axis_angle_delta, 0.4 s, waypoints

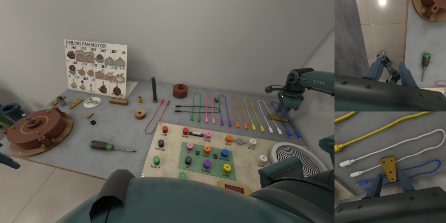R 342 -712 38, -12 -16 -98, 80 -59 0, 41. L 331 328 182, 1 0 -100, 70 -71 1, 46. Base. Head -18 46. Camera 106 -25 506, 66 -22 -72, -32 -95 0

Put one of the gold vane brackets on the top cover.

right position: -0.3 -0.4 -2.2; rotation: -0.42 0.14 -0.90 1.1
left position: 0.0 0.0 0.0
base: 0.0 0.0 0.0
